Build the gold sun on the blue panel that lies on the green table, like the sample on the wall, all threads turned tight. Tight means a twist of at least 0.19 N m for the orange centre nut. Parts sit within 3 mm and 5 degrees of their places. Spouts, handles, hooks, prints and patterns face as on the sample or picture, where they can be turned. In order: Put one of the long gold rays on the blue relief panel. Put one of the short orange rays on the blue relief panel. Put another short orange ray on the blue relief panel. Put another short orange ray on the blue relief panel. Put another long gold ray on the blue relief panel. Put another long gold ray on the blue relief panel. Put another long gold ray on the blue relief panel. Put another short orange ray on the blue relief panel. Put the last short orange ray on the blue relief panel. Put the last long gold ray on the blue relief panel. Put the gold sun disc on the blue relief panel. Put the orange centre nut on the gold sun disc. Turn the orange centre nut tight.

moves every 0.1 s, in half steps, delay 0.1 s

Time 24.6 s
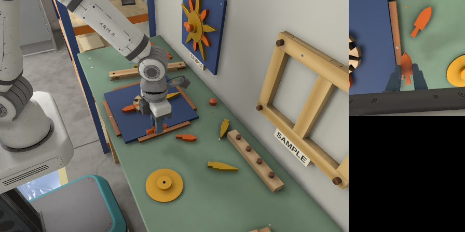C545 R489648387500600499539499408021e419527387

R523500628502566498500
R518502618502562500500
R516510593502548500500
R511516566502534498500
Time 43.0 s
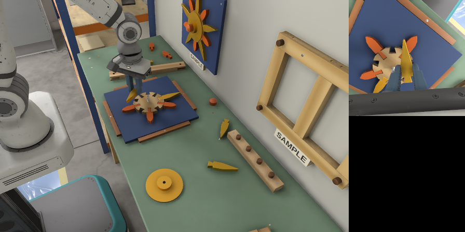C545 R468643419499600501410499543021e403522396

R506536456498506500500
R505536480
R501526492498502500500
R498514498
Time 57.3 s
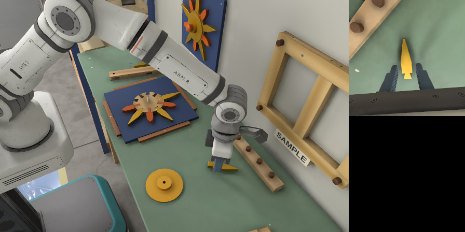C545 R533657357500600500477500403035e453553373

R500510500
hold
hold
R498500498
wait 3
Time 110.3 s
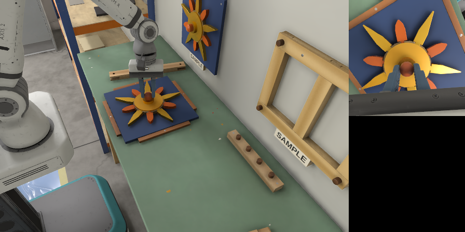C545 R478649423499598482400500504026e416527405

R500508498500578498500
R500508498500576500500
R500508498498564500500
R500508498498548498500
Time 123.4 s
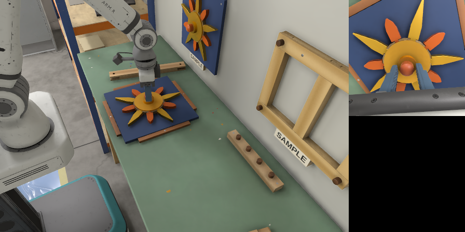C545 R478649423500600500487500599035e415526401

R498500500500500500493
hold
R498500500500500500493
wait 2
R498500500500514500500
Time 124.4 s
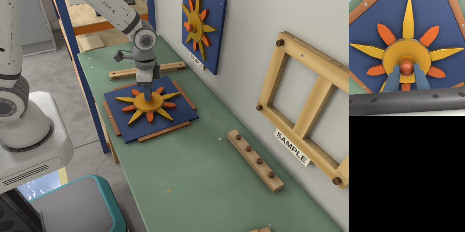C545 R478649423500600500514500599026e415526401

R498500500498610500500
R498500500498612500500
R498500500498612500500
R498500500500610500500
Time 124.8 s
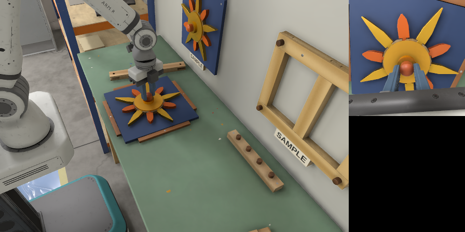C545 R478649423500600500580500560026e415526401

R500500500500610500500
R500500500500612500500
R500500500500612500500
R500500500500610500500
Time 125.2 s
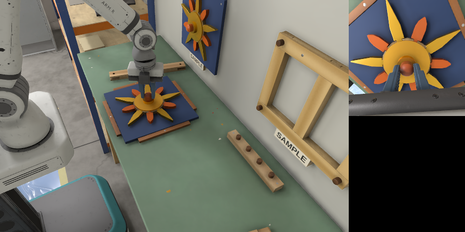C545 R478649423500600500598500483026e415526401

R500500500498610500500
R500500500498612500500
R500500500500612498500
R500500500500612498500
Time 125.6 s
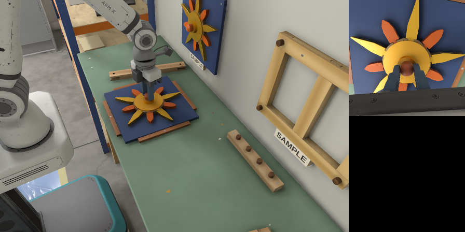C545 R478649423499600500555500416026e415526401

R500500500498610500500
R500500500498610500500
R500500500498612498500
R500500498498612498500
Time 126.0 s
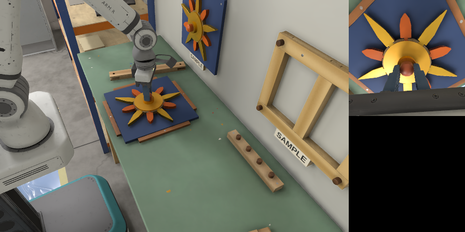C545 R478649423499600500477500403026e415526401

R500500498500610500500
R500500498500610500500
R500500498500612500500
R500500498498612500500
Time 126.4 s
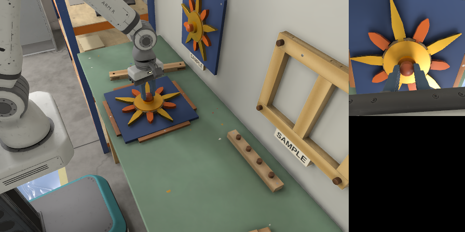C545 R478649423500600500413500450026e415526401

R500500498498612500500
R500500498498610500500
R500500498500610500500
R498500498500600500500
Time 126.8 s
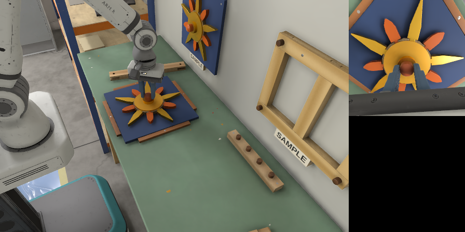C545 R478649423500600500404500530026e415526401

R498500498498582500500
R498500498498554500500
hold
R498500498500506498500
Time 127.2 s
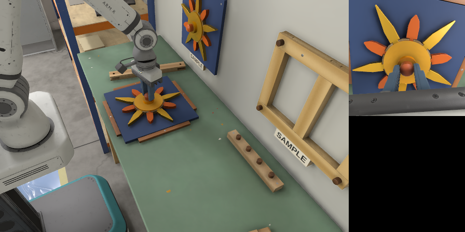C545 R478649423499600500438499578026e415526401

hold
hold
R498500498498500500510
R498500498498500500509
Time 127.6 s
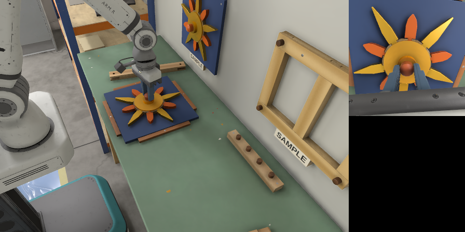C545 R478649423500600501440499580026e415526401

hold
hold
R498498500500486500500
R498498500500462500500
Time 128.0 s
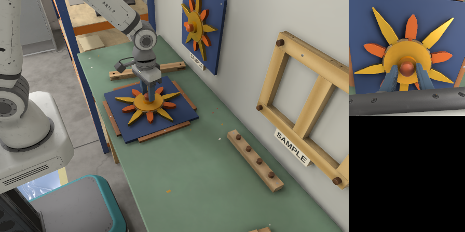C545 R478649423500600500440500580035e415526401

R500498500502434500500
R500500500502408500500
R498500500500394500500
R498500500500390500500
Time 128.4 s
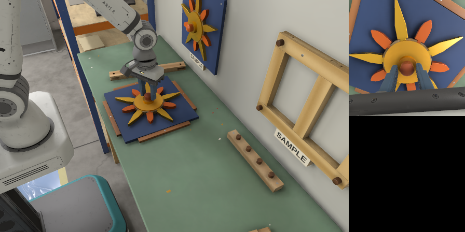C545 R478649423500600500411500546035e415526401

R498500498500390500500
R498500498502390500500
R498498500502388500500
R498498500500388500500
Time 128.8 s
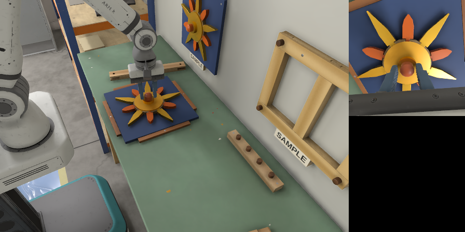C545 R478649423500600500406500467035e415526401

R498500498500390500500
R498500498500390500500
R498500500500390500500
R498500500500388500500
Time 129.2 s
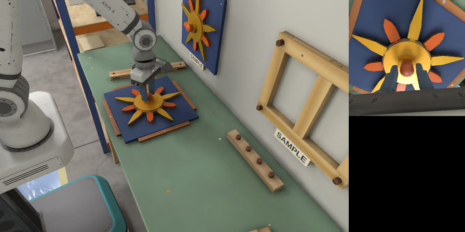C545 R478649423500600500459500409035e415526401

R498500500500388502500
R498498498500390502500
R498498500500390500500
R498500500502390500500
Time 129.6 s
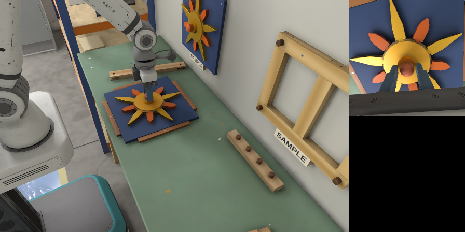C545 R478649423500600500539500408035e415526401

R498500500502388500500
R500500498500388500500
R498498498500390500500
R498498500500390500500
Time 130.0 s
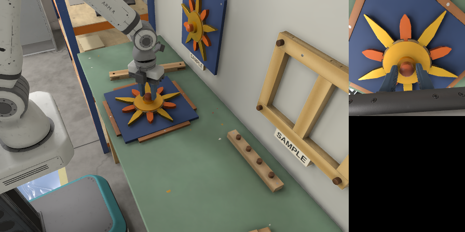C545 R478649423500600500594500466035e415526401

R500500500502388500500
R498500500502388500500
R498500498500390500500
R498498498500390498500
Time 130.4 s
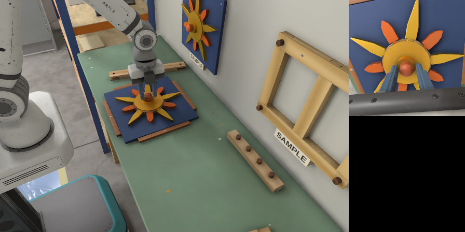C545 R478649423499600500589500545035e415526401

R498500500500390500500
R498500500500388500500
R498500500502400500500
R498498498502420500500
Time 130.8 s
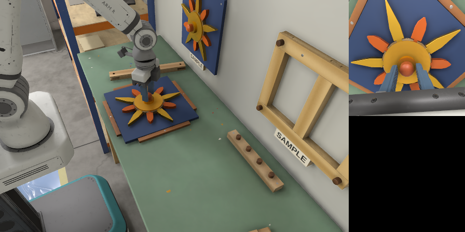C545 R478649423500600500529500596035e415526401

R498498498500448500500
R500500500500476500500
hold
hold
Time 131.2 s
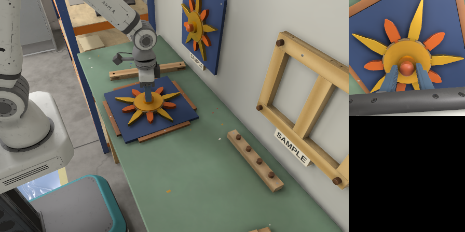C545 R478649423500600500488500599035e415526401

R498498498
hold
R498500498500500500493
R498500500
hold
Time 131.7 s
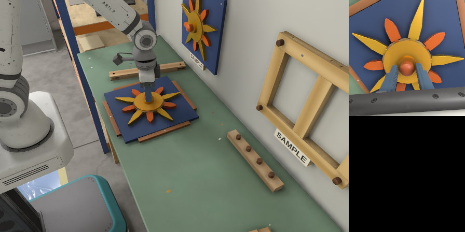C545 R478649423500600500488500599035e415526401

hold
R498500498500500500493
hold
R498500500500504500500
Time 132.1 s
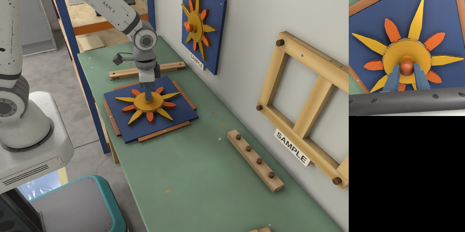C545 R478649423500600500488500599026e415526401

R498500500500524500500
R498500500500550500493
R498500500500580498504
R498500500498600498500
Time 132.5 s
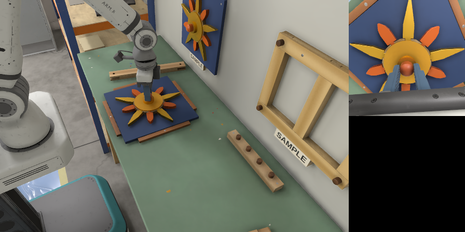C545 R478649423500600500513500599026e415526401

R498500500498608500500
R498500500500610500500
R498500500500612500500
R498500500500612500500
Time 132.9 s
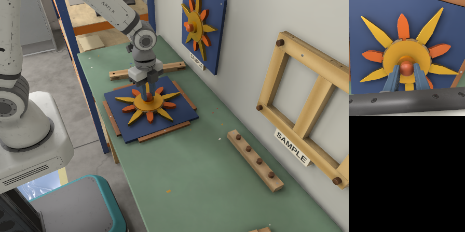C545 R478649423500600500580500560026e415526401

R498500500500612500500
R500500500500612500500
R500500500500612500500
R500500500498610500500
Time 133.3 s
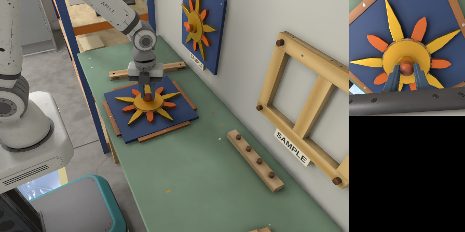C545 R478649423500600500598500482026e415526401

R500500500498610500500
R500500500500612500500
R500500500500612498500
R500500500500610498500
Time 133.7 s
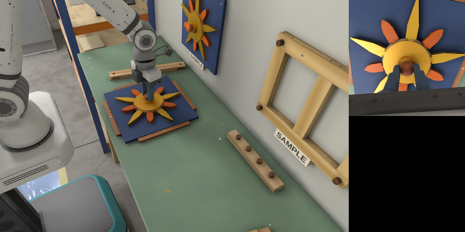C545 R478649423500600500554500416026e415526401

R500500500500610498500
R500500500498612500500
R500500498498612500500
R500500498498610498500
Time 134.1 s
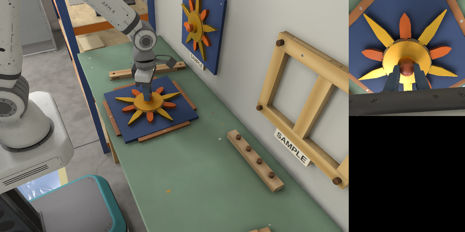C545 R478649423499600500476500403026e415526401

R500500498498610498500
R500500498498612500500
R500500498500612500500
R500500498500612500500
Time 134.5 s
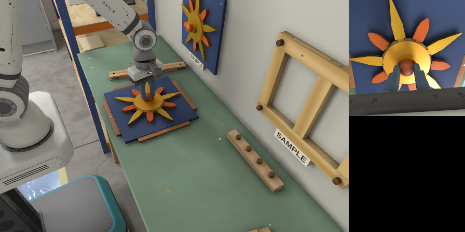C545 R478650423500600500413500451026e415526401

R500500498498610500500
R500500498498610500500
R500500498498612500500
R498500498500608498500
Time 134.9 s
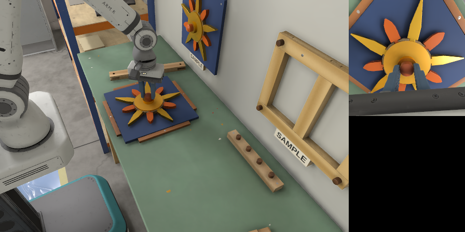C545 R478650423500600500405500530026e415526401

R498500498500590498500
R498500498498568500500
R498500498498538500500
hold
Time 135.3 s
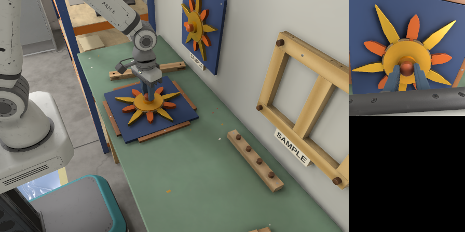C545 R478650423500600500438500579026e415526401

R498500498500502500500
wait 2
R498500498500500500510
R498500498500500500509
hold
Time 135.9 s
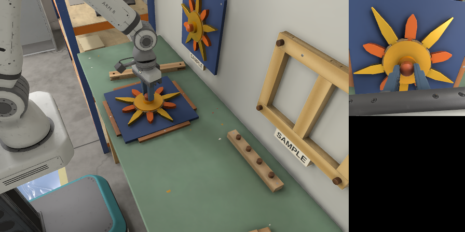C545 R478650423500600500440500580026e415526401

hold
R498498500500496500500
R498498500500474500500
R500498500500450500500
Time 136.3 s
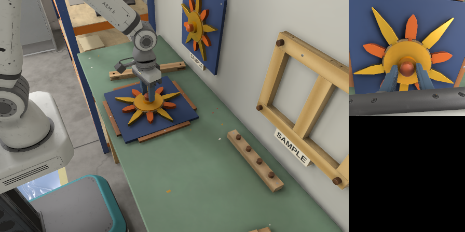C545 R478650423499600500439500579035e415526401

R500500500500422500500
R498500500500400500500
R498500500502390500500
R498498498502390500500
